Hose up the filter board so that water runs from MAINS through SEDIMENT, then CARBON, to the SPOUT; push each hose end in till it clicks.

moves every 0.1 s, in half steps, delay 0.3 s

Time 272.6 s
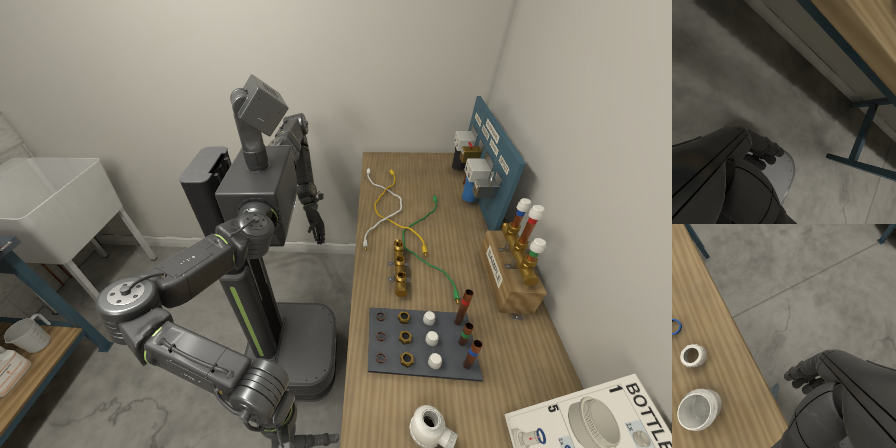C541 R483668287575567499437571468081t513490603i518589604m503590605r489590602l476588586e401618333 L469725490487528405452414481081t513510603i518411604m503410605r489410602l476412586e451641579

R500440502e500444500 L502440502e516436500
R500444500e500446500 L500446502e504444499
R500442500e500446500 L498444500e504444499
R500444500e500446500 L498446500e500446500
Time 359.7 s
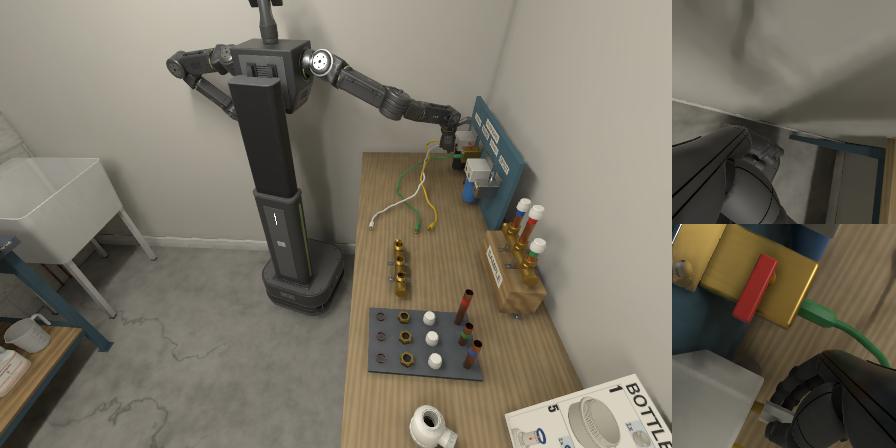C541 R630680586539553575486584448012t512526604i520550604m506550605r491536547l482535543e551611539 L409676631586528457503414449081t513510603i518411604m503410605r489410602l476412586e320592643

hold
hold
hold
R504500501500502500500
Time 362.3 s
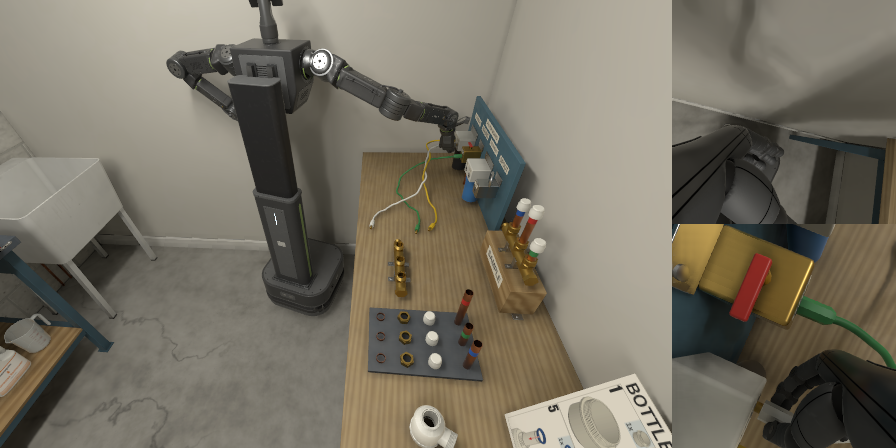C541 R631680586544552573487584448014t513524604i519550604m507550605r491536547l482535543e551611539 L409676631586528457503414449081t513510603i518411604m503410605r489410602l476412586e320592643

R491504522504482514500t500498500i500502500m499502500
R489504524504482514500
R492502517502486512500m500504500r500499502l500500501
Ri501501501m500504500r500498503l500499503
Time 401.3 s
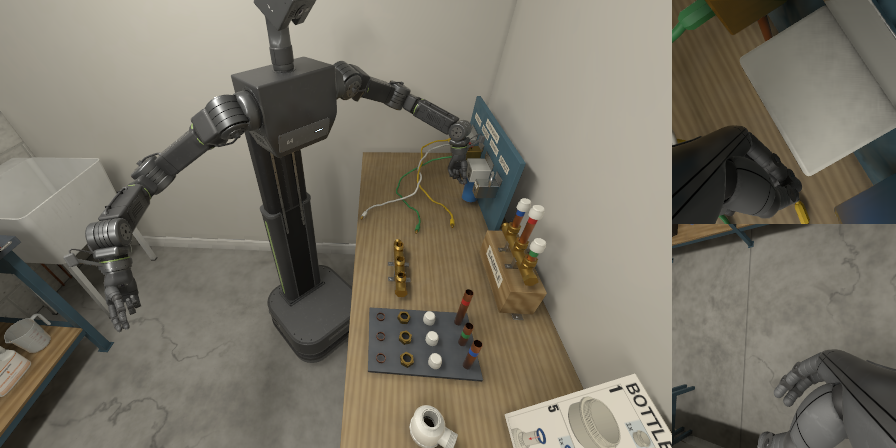C541 R373652347551532420452588505033t513516604i520562605m506562605r492534556l482533550e356623456 L622682514512562423501422437000t512462603i518459605m505461604r492466554l482467549e557615574

Lt499501500i501500500m499499501r500500498l500500498
Lt499501499r500500498l500500498
L498500500500502500500i499500500m499499500
L492500499503510495500t499505500i501495501m500494501r500500501l500500501
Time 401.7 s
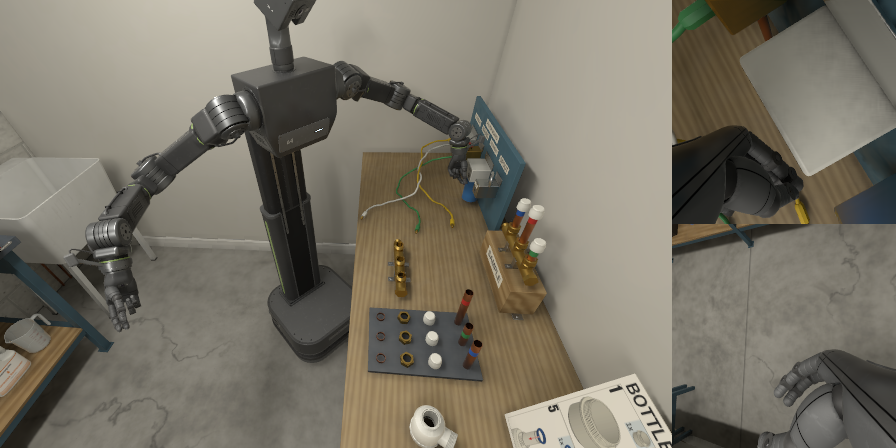C541 R373652347551532420452588505033t513516604i520562605m506562605r492534556l482533550e356623456 L622682514512562423501422437000t513463603i521458605m505459604r492466551l483467546e557615574

L484500498506522489500t499515501i501486501m500484501l500500502
L475500496511534480500t499520501i502482501m500480501r500499504l500501503
L471500492515544476500i499484500m501484500
L468502487516550471500i499491499
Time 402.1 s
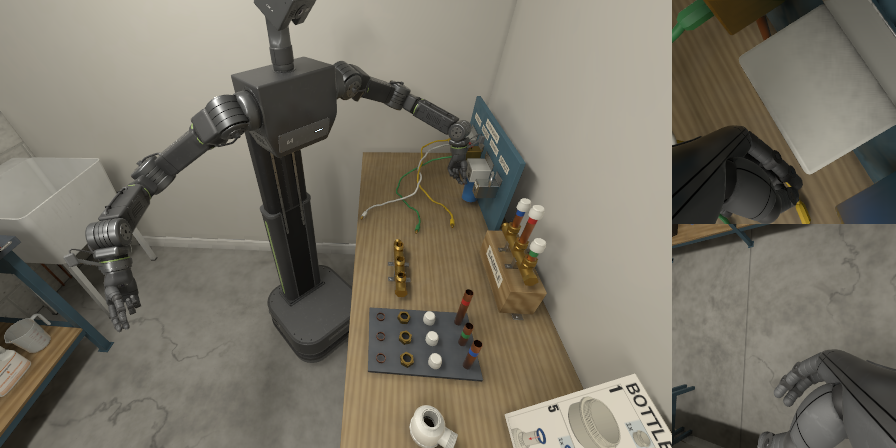C541 R373651347551532420452588505033t513516604i520562605m506562605r492534556l482533550e356623456 L621682513510563423496423436003t512468603i521453606m504453606r492466551l482467546e557615574

L467506485518554471500m501497500r500500501l500500502
L469508480518554471500t501501500i499499499
L470512478518554471500t501499501m500501500r500501501
L474512476518554469500i499500500
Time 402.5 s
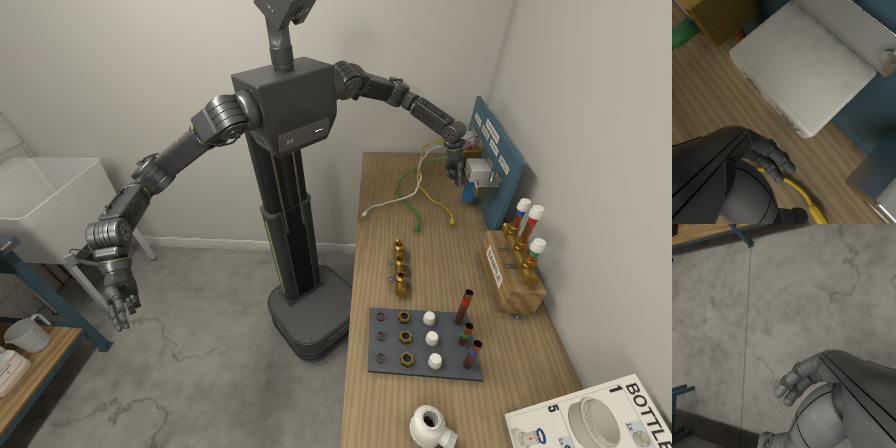C541 R372652347551532420452588505033t513516604i520562605m506562605r492534556l482533550e356623456 L616683512500569428469431434034t512484604i521438606m505437606r492465554l482468549e556612577

L476514475518554469500m500501499
L480514473518554469500e509496493
L483516470516554471500
L485520470518554471500
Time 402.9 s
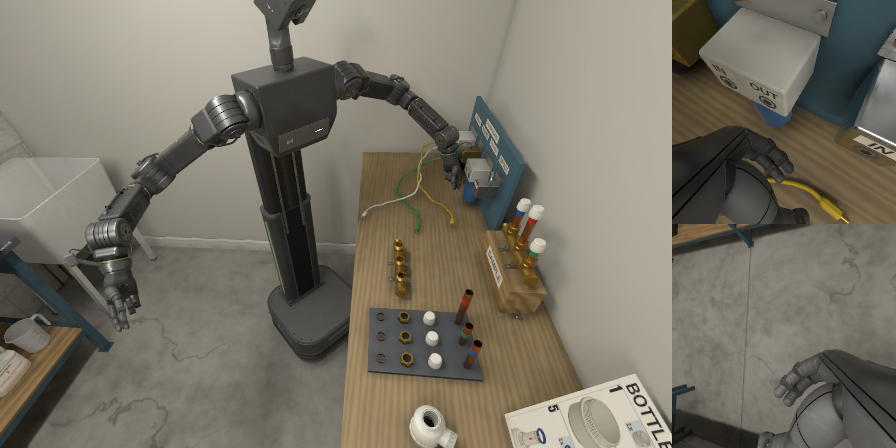C541 R373652347551532420452588505033t513516604i520562605m506562605r492534556l482533550e356623456 L611685508492577437439446442033t512483605i520438606m505438606r492466555l482467550e557611577

L487522470518552471500
L489524469518552471500
L491522469516552469500
L496524470518554469500
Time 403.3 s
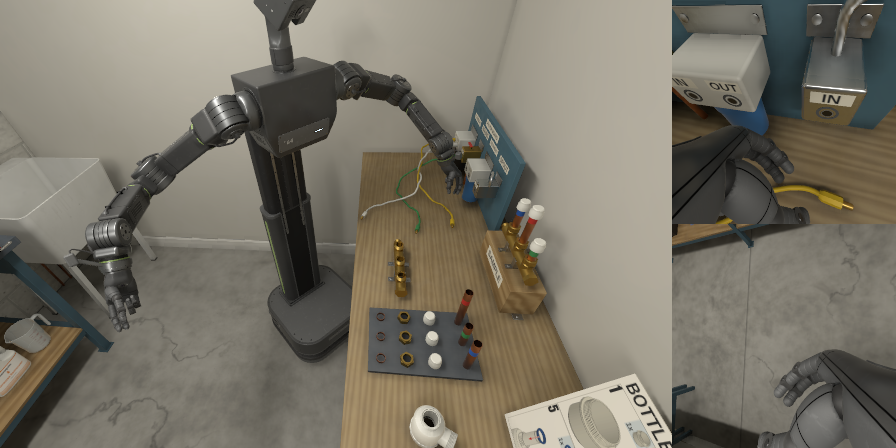C541 R373652347551532420452588505033t513516604i520562605m506562605r492534556l482533550e356623456 L609689504487585449416463460032t513483605i520438606m505438605r492466555l482467550e558612575

L498526472518554469500
L500528472518554471500
L502528473518554471500
L504530475518554471500
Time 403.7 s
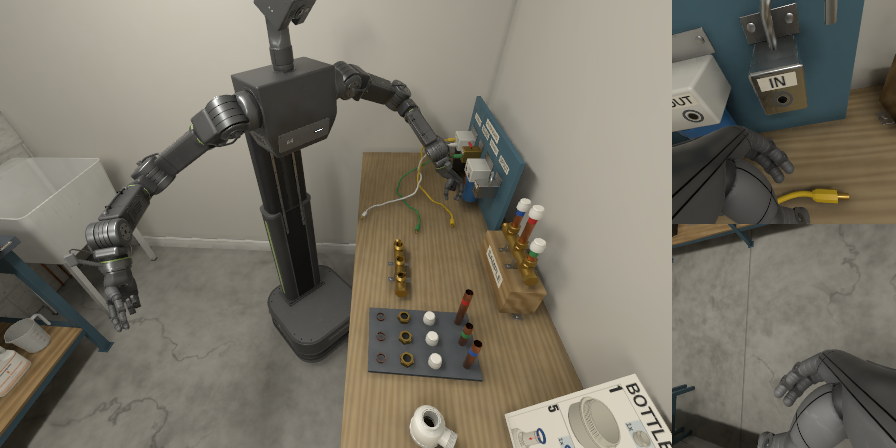C541 R372652347551532420452588505033t513516604i520562605m506562605r492534556l482533550e356623456 L608693499489592461403482484032t513483605i520438606m505438605r492466555l482467550e558616573

L509528476516550471500
L508526483513542476500
L508518487509532480500
L505512493506520489500
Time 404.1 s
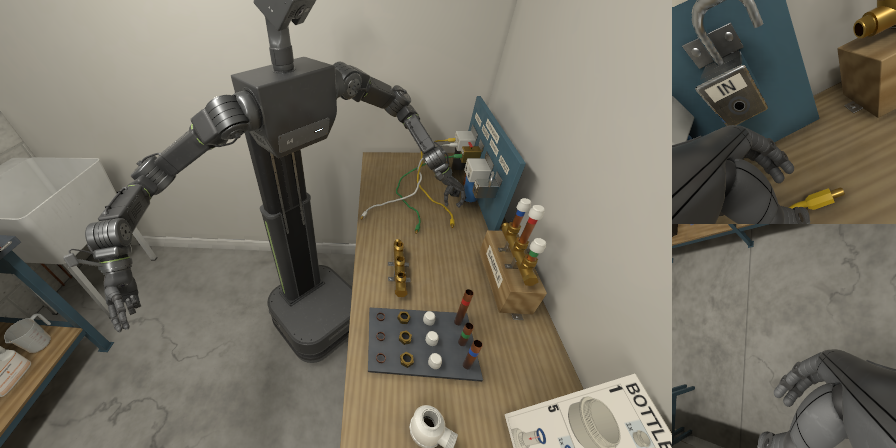C541 R373652347551532420452588505033t513516604i520562605m506562605r492534556l482533550e356623456 L609698495494596474401498513032t513483605i520438606m505438605r492466555l482467550e557621570

hold
hold
hold
L500502502
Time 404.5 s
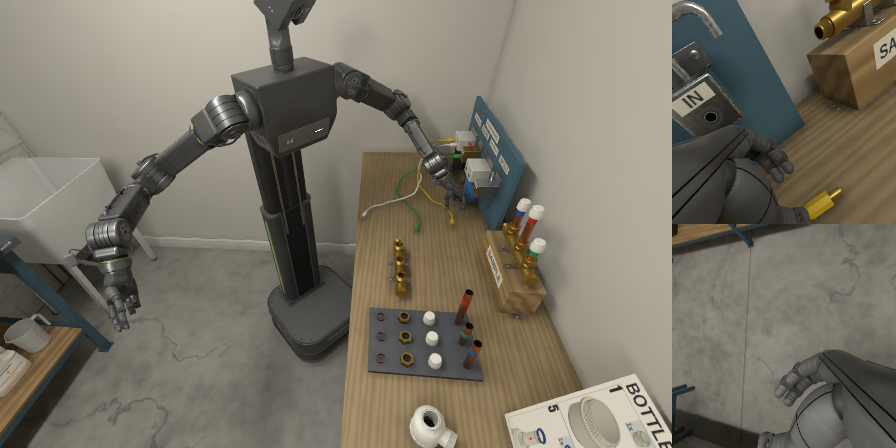C541 R373652347551532420452588505033t513516604i520562605m506562605r492534556l482533550e356623456 L610701493499598479404505528032t513483605i520438606m505438605r492466555l482467550e557623568

L500518500500496500500
L499540496500494500500
L499562490
L498574486500494500500
L498566486
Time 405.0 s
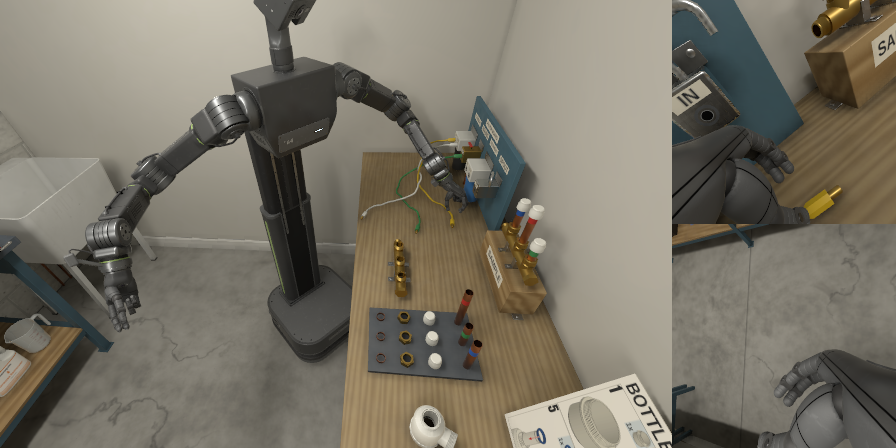C541 R372652347551532420452588505033t513516604i520562605m506562605r492534556l482533550e356623456 L610703493499598479404505527032t513483605i520438606m505438605r492466555l482467550e557625567

L499548490
L499526494
hold
hold
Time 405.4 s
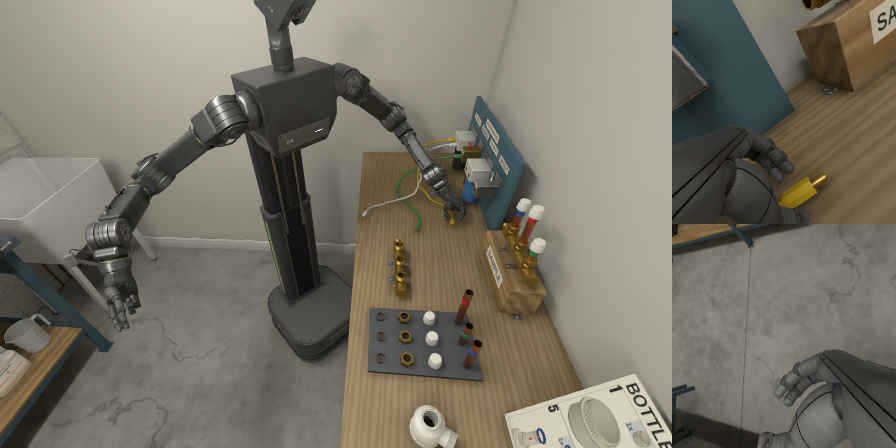C541 R373652347551532420452588505033t513516604i520562605m506562605r492534556l482533550e356623456 L610714491499598479403504524032t513483605i520438606m505438605r492466555l482467550e553634561

Lt500497500i500504500m500502501
L500502502t500495499i500503499m500502500
Lt501484496i499508498m500507498r500500498l501500498
Lt503472490i499513496m500513495
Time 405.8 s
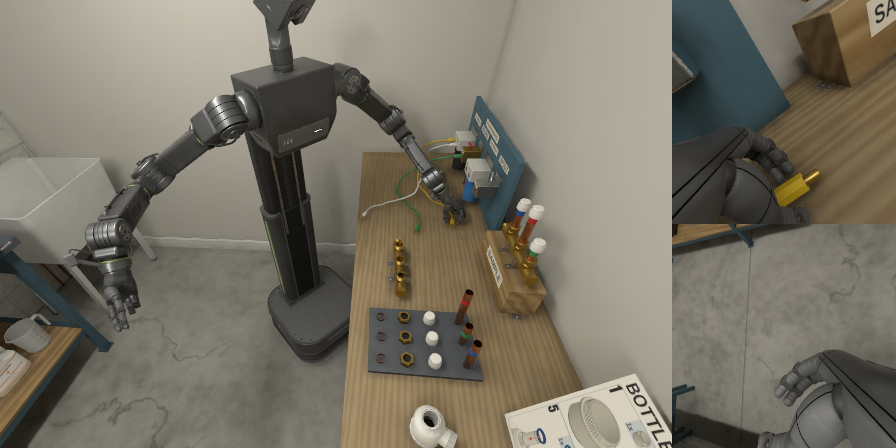C541 R372652347551532420452588505033t513516604i520562605m506562605r492534556l482533550e356623456 L610715491499598479403505524032t512483605i520438606m505439605r492466555l482467550e553635560

Lt503473489i499513496m500513495r500500497
L500500502t501488496i499507498m500506498l501500498
Lt501488496i499509498m500507498r500500498
Lt502479491i498514496m499511496r500500498l500500498
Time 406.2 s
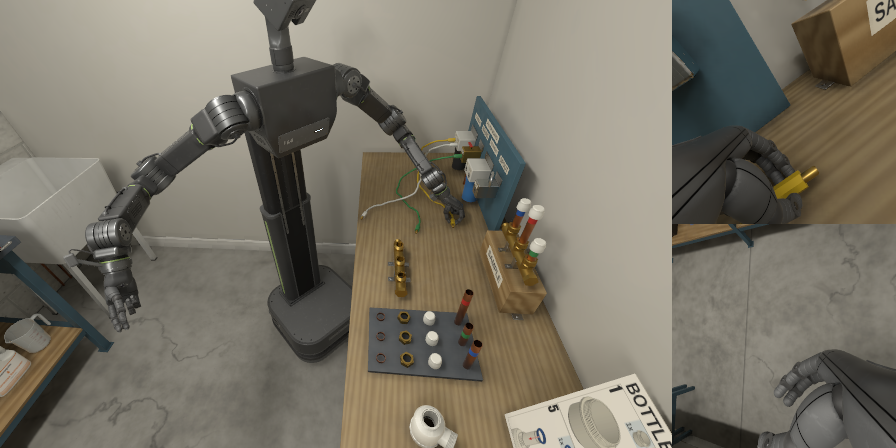C541 R373652347551532420452588505033t513516604i520562605m506562605r492534556l482533550e356623456 L610715491499598479403505524013t513470602i520445604m505445604r492466553l482467548e552635560

Lt503476489m499512495r500500498l500500498
Lt503474487i498516495m499514494r500500498
Lt503473487i499517494r500500498l500500498
Lm500515494r500500498l500499498
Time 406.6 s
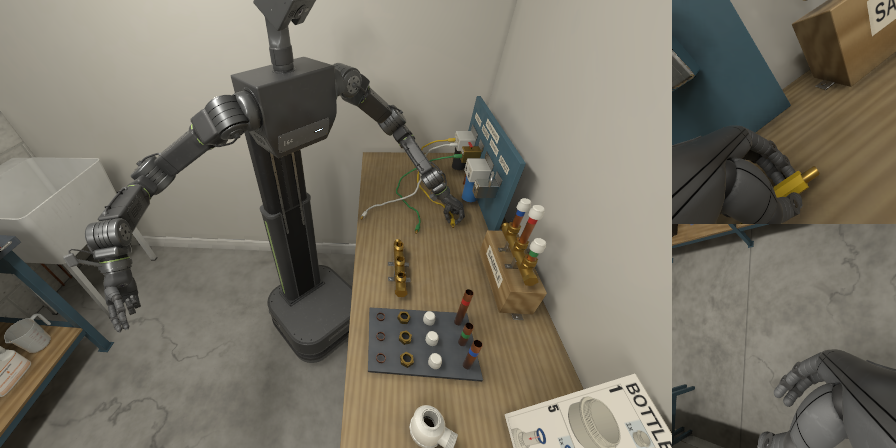C541 R372652347551532420452588505033t513516604i520562605m506562605r492534556l482533550e356623456 L610715491500598479403505524012t513470602i519445604m505445604r492466551l482467546e552635560

Lr500499498
hold
L500498500498500500500e504494501
L498486502497494505500e509486507
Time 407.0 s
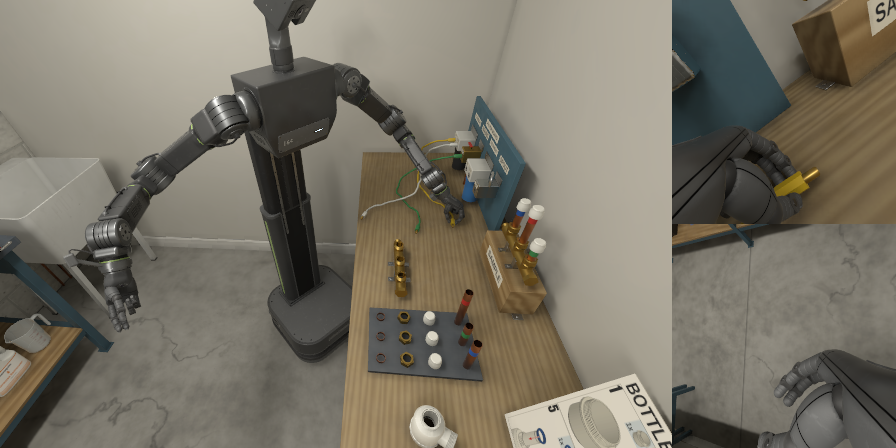C541 R372652347551532420452588505033t513516604i520562605m506562605r492534556l482533550e356623456 L610715491500598479403505524012t513471603i521446605m506446604r492466548l482467544e552635560

L499468506493488509500t504472486r499499499l500499499
L494444517491476518500
L488426528485468524500
L482420541484460529500
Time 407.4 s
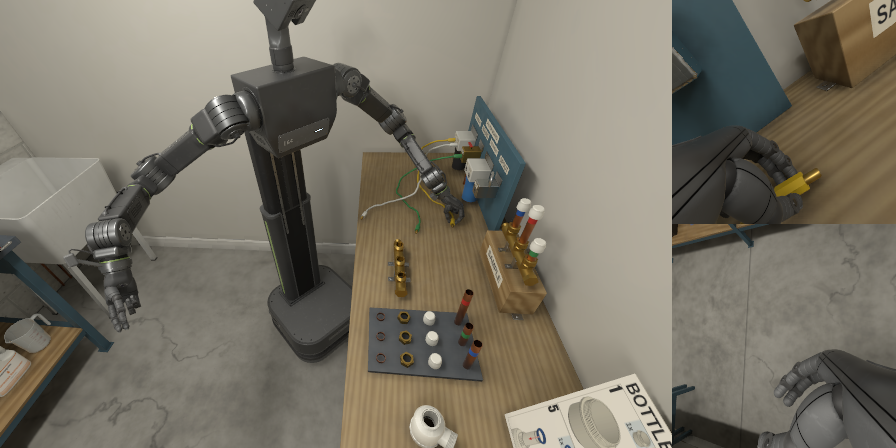C541 R373652347551532420452588505033t513516604i520562605m506562605r492534556l482533550e356623456 L610713491498597477402503521012t513471603i521447604m507446604r492465548l482466543e553633561

L477424550484456531500
L478432554486454528500
L482440555488454528500e515422544
L490444552490452526500t505471485i497515495r500499500e516424536
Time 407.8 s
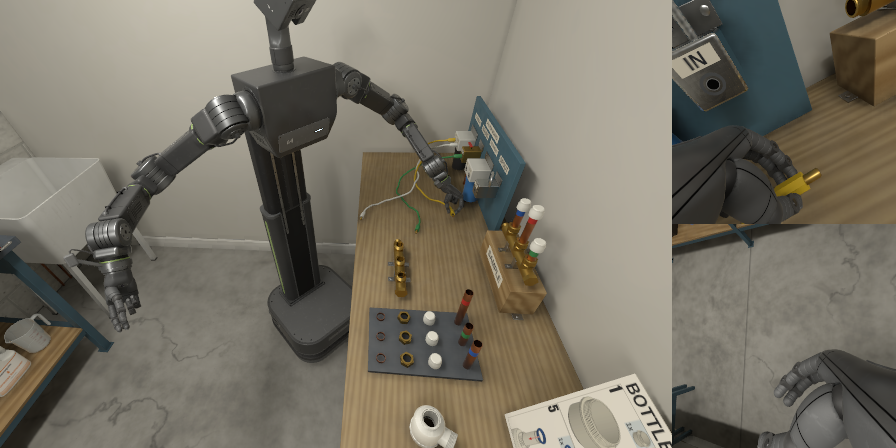C541 R373652347551532420452588505033t513516604i520562605m506562605r492534556l482533550e356623456 L608702496490594468400490502012t513471603i521447604m507446604r491465547l482465543e555624569

L497448547490452526500e518424526
L506448540489450524500
L513450532489450524500
L520452527491450524500
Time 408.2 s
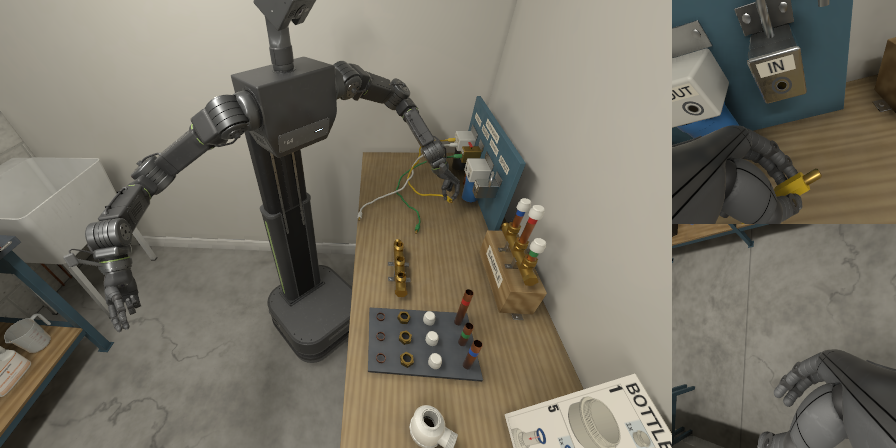C541 R372652347551532420452588505033t513516604i520562605m506562605r492534556l482533550e356623456 L605692504487590459406475477012t513471603i521447605m507446605r491464547l482465543e557611576

L522454527491450522500
L523458529491448520500t507471485
L519462532491448520500
L514470536491448520500
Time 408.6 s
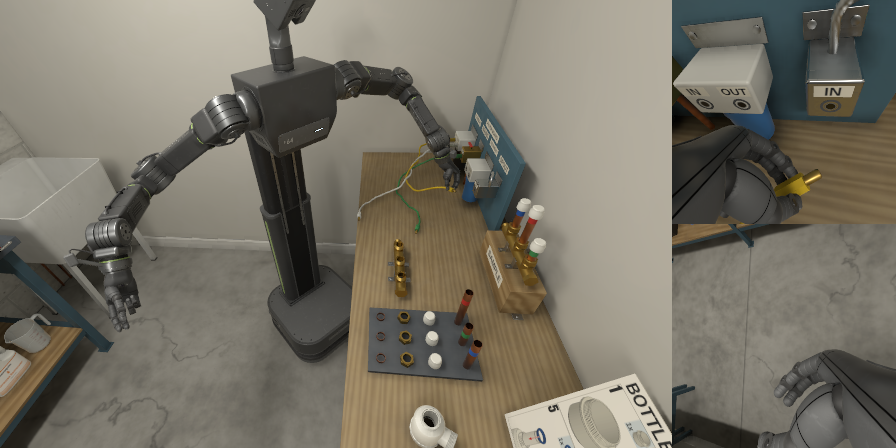C541 R373652347551532420452588505033t513516604i520562605m506562605r492534556l482533550e356623456 L608684509488586450420462454012t512471603i521447605m507446605r491464547l482465543e559603578

L508476541491448520500
L503484546491448518500
L503490548491448518500
L507498545491448518500e478518513
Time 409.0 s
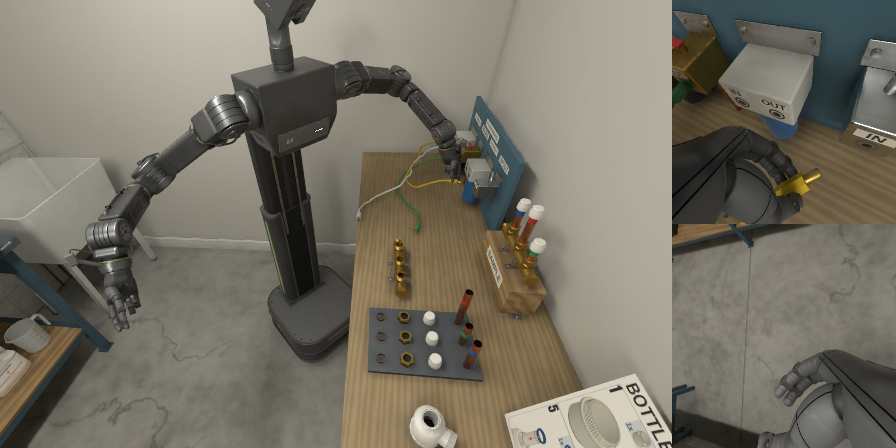C541 R373652347551532420452588505033t513516604i520562605m506562605r492534556l482533550e356623456 L611679514495582443441451436012t514471603i521447605m507446605r491464547l482465543e556604580

L514504540489448518500e489514506
L523510529488448516500
L531512520488450516500
L532512509492456513500
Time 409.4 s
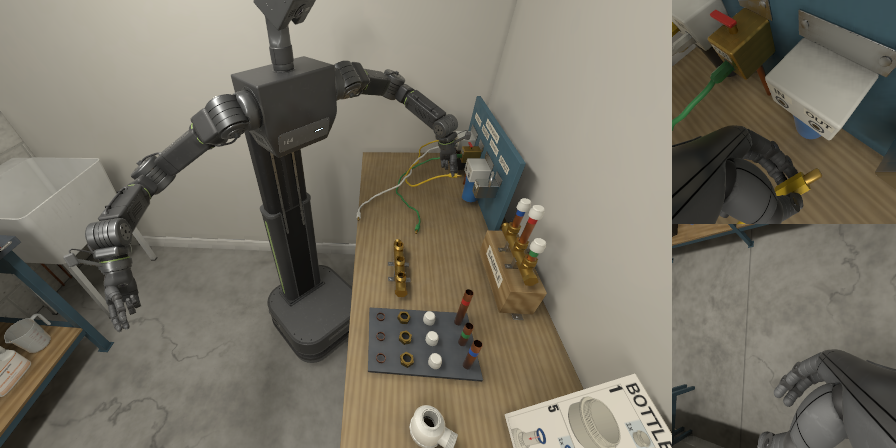C541 R372652347551532420452588505033t513516604i520562605m506562605r492534556l482533550e356623456 L612678521505578438467442425012t514471603i521447605m507446605r491464547l482465543e552608583

L527508504494466511500
L516504502
L506502501498490502500
hold
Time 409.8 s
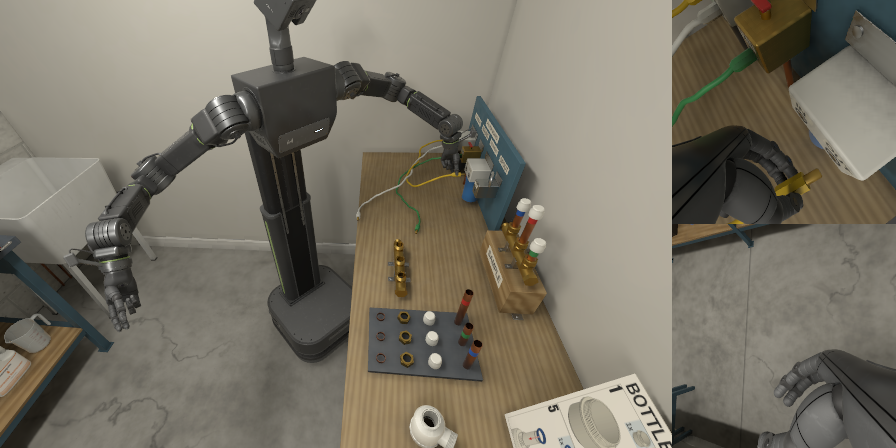C541 R373651347551532420452588505033t513516604i520562605m506562605r492534556l482533550e356623456 L617680524515575436491436423012t514471603i521447605m507446605r491464547l482465543e554609580

Lt507471485i496515494
hold
hold
hold
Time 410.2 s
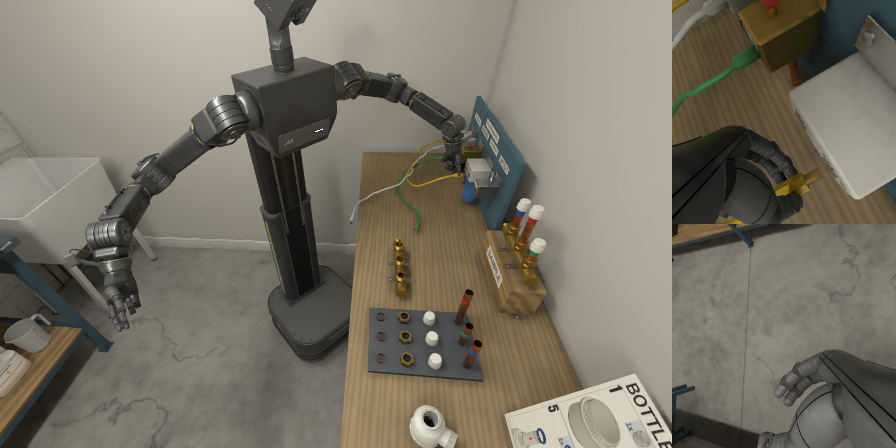C541 R373651347551532420452588505033t513516604i520562605m506562605r492534556l482533550e356623456 L618680524517575436495436424012t514471603i521447605m507446605r491464547l482465543e555609580

hold
hold
hold
hold
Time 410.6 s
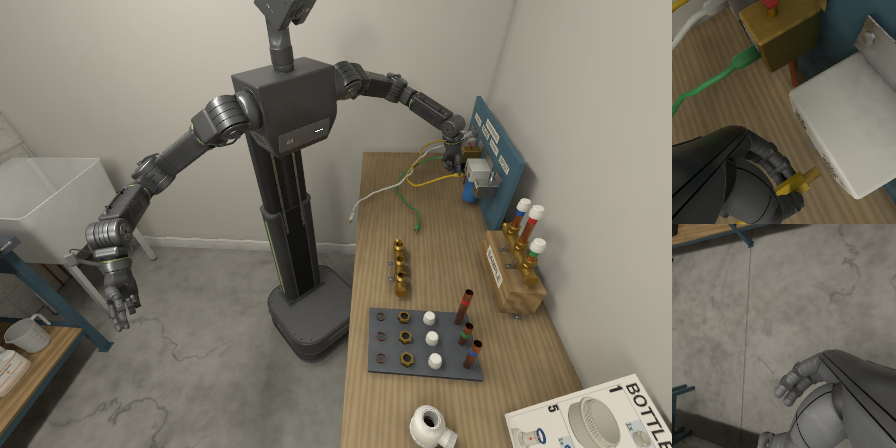C541 R373651347551532420452588505033t513516604i520562605m506562605r492534556l482533550e356623456 L619680524517575436495436424012t515471603i519447605m507446605r491464547l482465543e555609580

hold
hold
hold
hold
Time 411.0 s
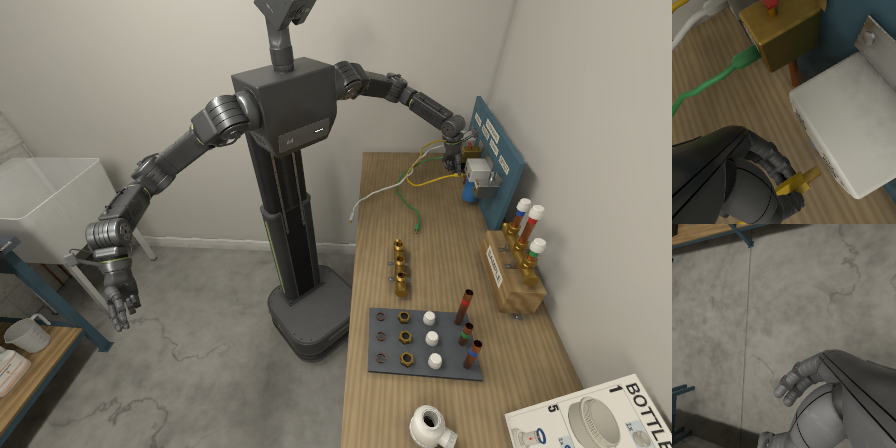C541 R373651347551532420452588505033t513516604i520562605m506562605r492534556l482533550e356623456 L618680524517575436495436424012t515471603i519446605m507446605r491464547l482465543e555609580

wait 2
L504500497
L507502495
L511502494
L512500496
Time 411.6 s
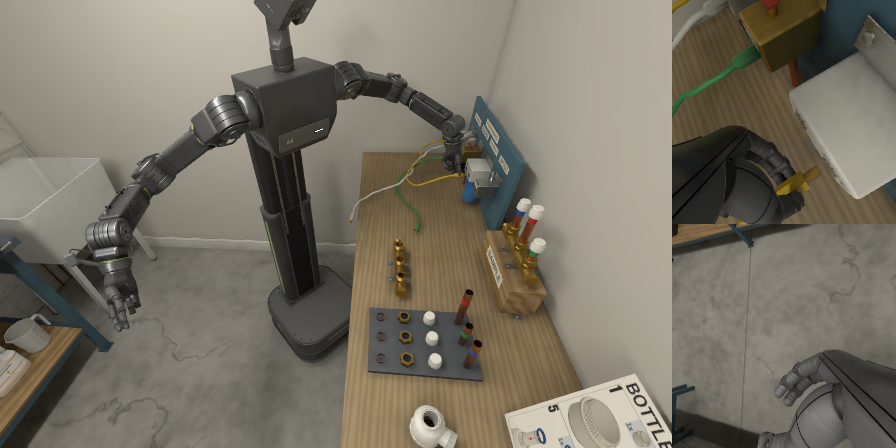C541 R373651347551532420452588505033t513516604i520562605m506562605r492534556l482533550e356623456 L619680524517575436495436424012t515471603i519446605m507446605r491464547l482465543e555609580

L514498498
L512498500
hold
L506498499
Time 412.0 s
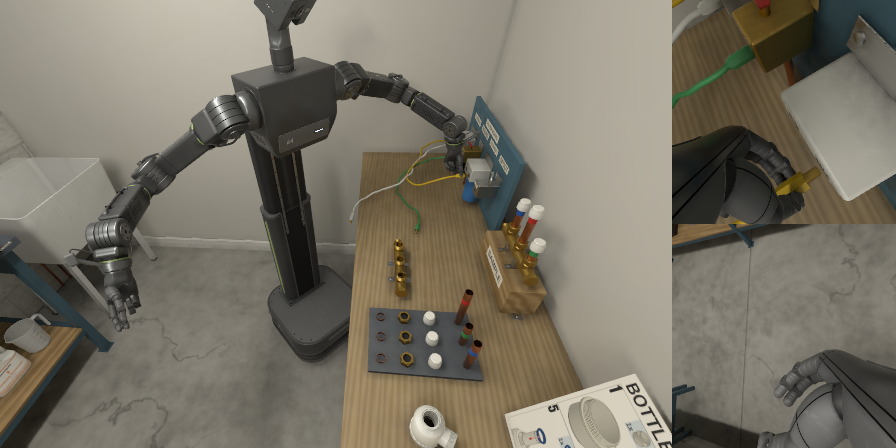C541 R373651347551532420452588505033t513516604i520562605m506562605r492534556l482533550e356623456 L621680523517575436495436424012t515471603i519446605m507446605r491464547l482465543e557609578

hold
hold
hold
L496500501
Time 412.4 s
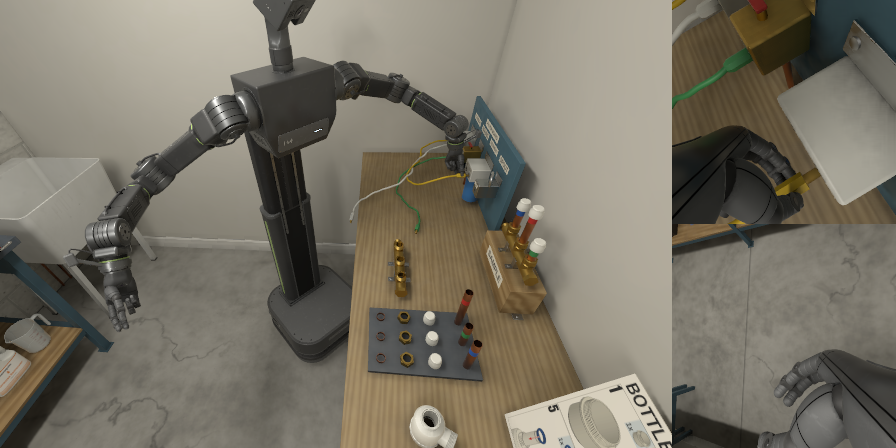C541 R372652347551532420452588505033t513516604i520562605m506562605r492534556l482533550e356623456 L621680523517575436495436423012t514471603i519446605m507446605r491464547l482465543e557609578

L488500500
L486502500
Lt505472485m498515493
L496500501
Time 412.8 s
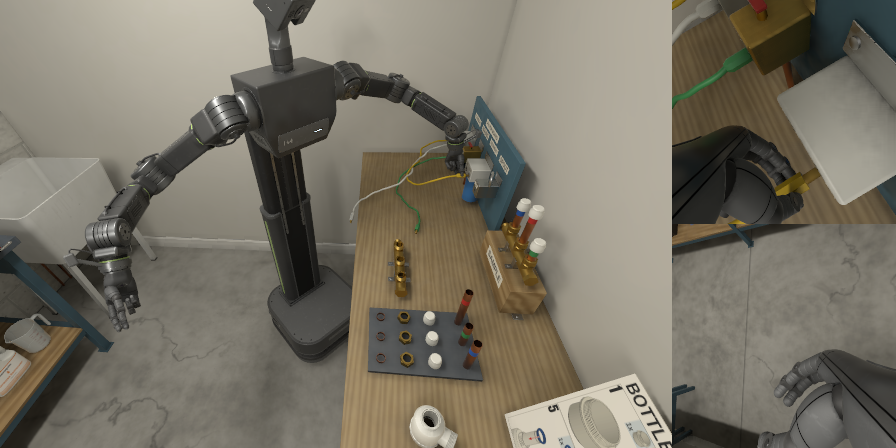C541 R372652347551532420452588505033t513516604i520562605m506562605r492534556l482533550e356623456 L621680523517575436495436424012t515471603i519446605m507446605r491464547l482465543e557609578

L502500500
L506500499
L508500499
L508498499
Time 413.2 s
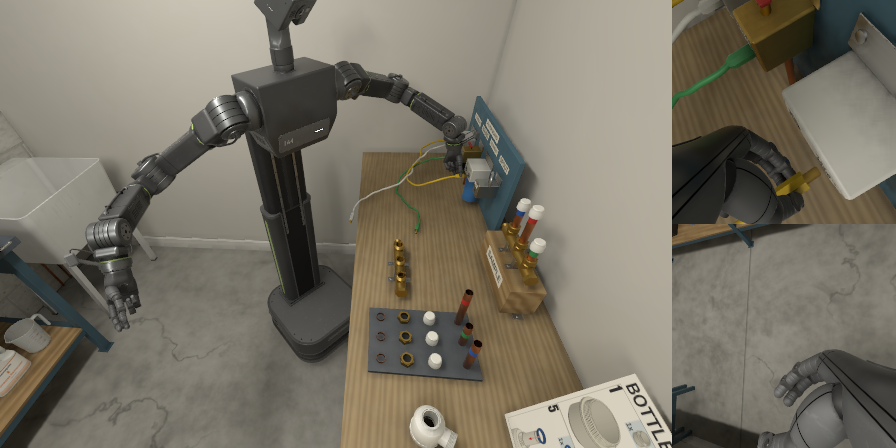C541 R373651347551532420452588505033t513516604i520562605m506562605r492534556l482533550e356623456 L620681523517575436495436424012t514471603i519447605m506446605r491464547l482465543e556609578

L508498501
hold
hold
L504500499
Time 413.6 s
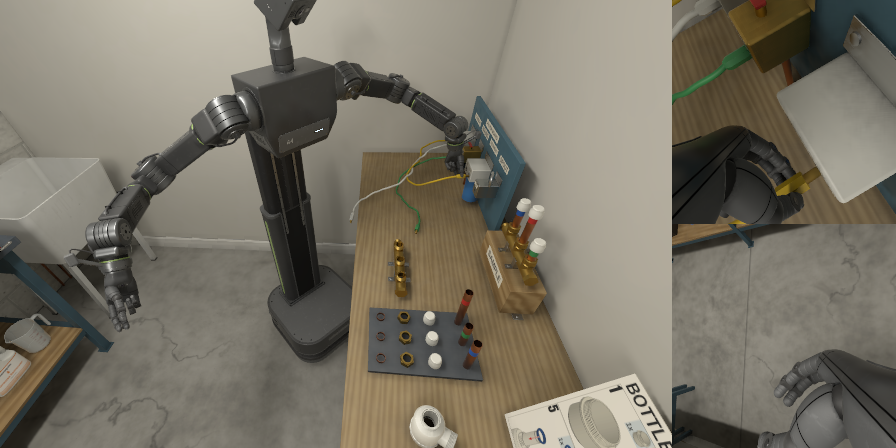C541 R373651347551532420452588505033t513516604i520562605m506562605r492534556l482533550e356623456 L621681523517575436495436424012t514471603i519447605m506446605r491464547l482465543e557609578

hold
hold
hold
L494498501e499492504
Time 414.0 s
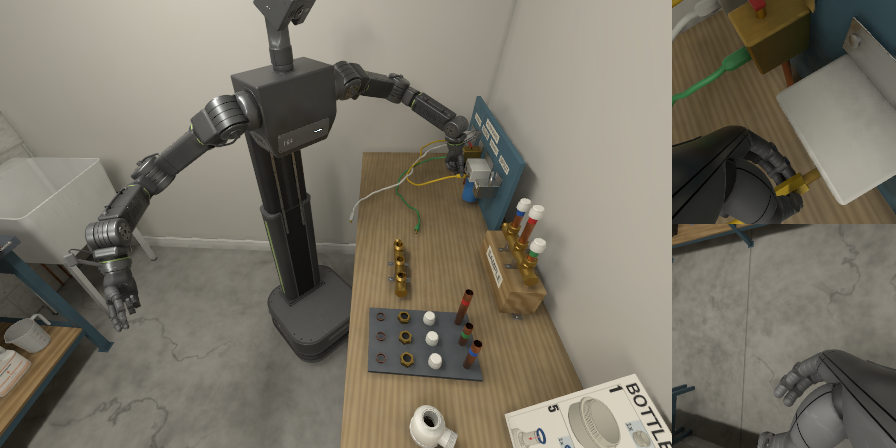C541 R372652347551532420452588505033t513516604i520562605m506562605r492534556l482533550e356623456 L621681523517575436495436423012t513471603i519447605m506446605r491464547l482465543e557609577

L488496502
L488492504
L490490503
L497490505
L502492502
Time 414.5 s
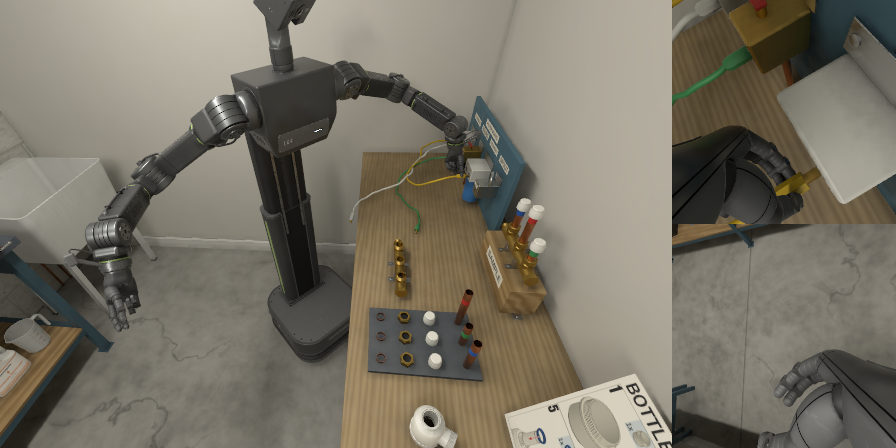C541 R373651347551532420452588505033t513516604i520562605m506562605r492534556l482533550e356623456 L620680523517575436495436424012t514471603i519447605m506446605r491464547l482465543e557608578

L506494499
L508498499
L508498499
L508500501
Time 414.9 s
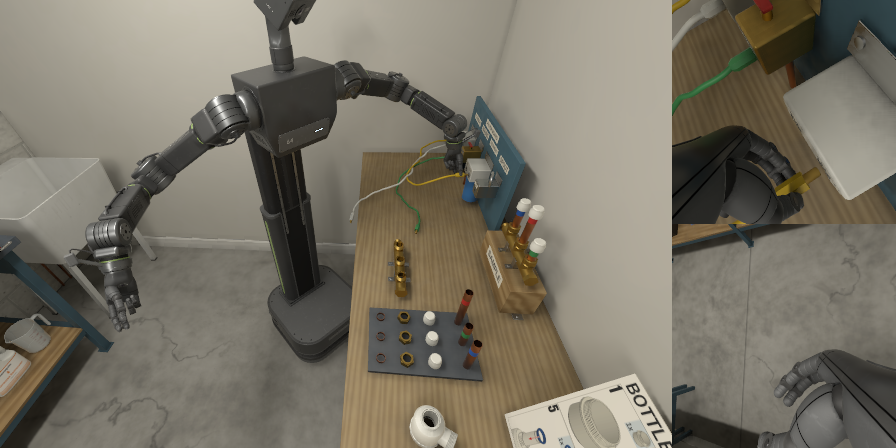C541 R372651347551532420452588505033t513516604i520562605m506562605r492534556l482533550e356623456 L620679523517575436495436424012t514471603i519447605m506446605r491464547l482465543e556608579

hold
L504498499
hold
hold
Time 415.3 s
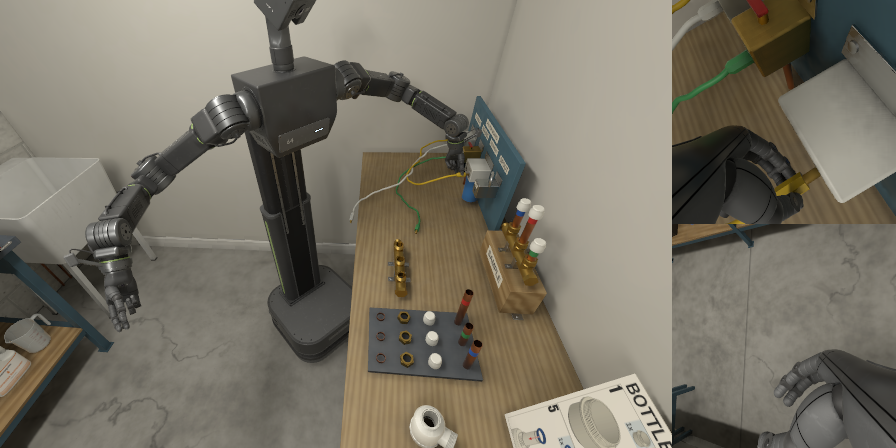C541 R373652347551532420452588505033t513516604i520562605m506562605r492534556l482533550e356623456 L621679523517575436495436423012t513471603i519447605m506446605r491464547l482465543e557608578

hold
L486500502
L468500503
L454500505
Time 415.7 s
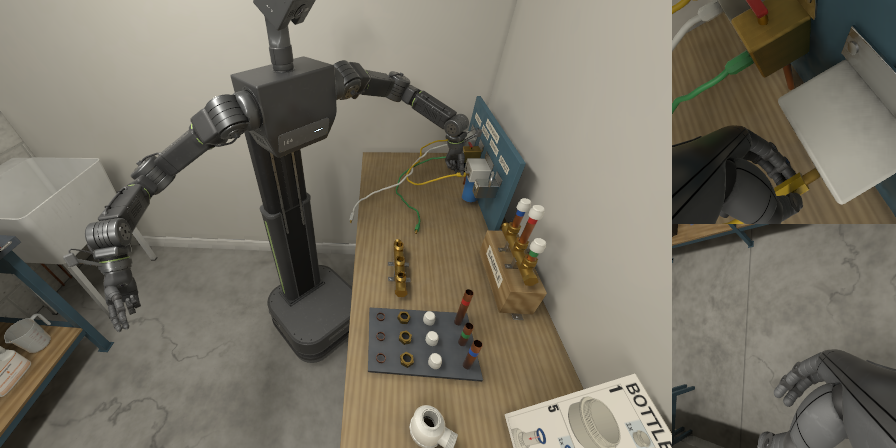C541 R372652347551532420452588505033t513516604i520562605m506562605r492534556l482533550e356623456 L621679523517575436495436423012t513471603i519447605m506446605r491464547l482465543e557608578

L453500507
L455500507
L460502506
L468504503t504472485i499515494m498515492
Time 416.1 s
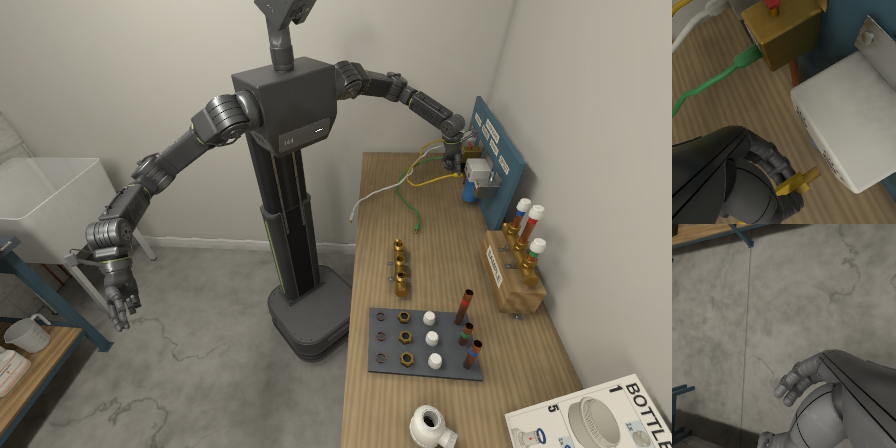C541 R373651347551532420452588505033t513516604i520562605m506562605r492534556l482533550e356623456 L616679523517575436495436424012t514471603i519447605m506447605r491464547l482465543e553609581

L478502501
L486502502
hold
hold
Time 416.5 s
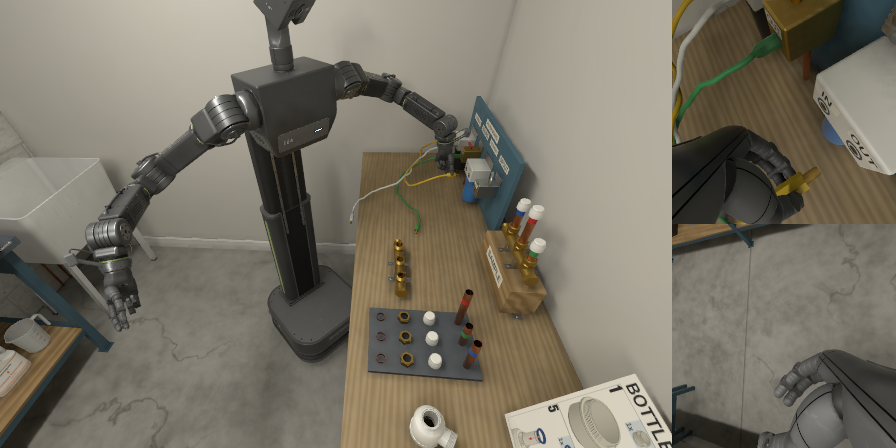C541 R372652347551532420452588505033t513516604i520562605m506562605r492534556l482533550e356623456 L610680524517575436495436424012t514471603i520447605m505446605r491464547l482465543e550611584

hold
hold
hold
Li498514495m499514493
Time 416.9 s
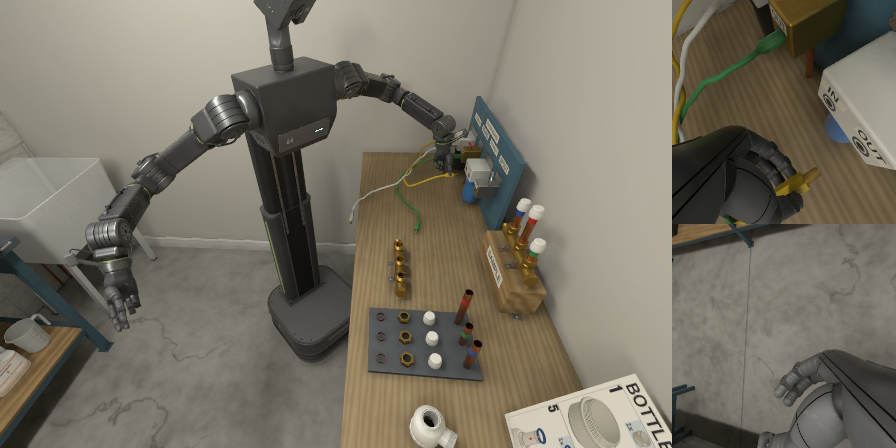C541 R373651347551532420452588505033t513516604i520562605m506562605r492534556l482533550e356623456 L610680524517575436495436424012t514471603i520447605m505446605r491464547l482465543e549611584

hold
hold
hold
hold
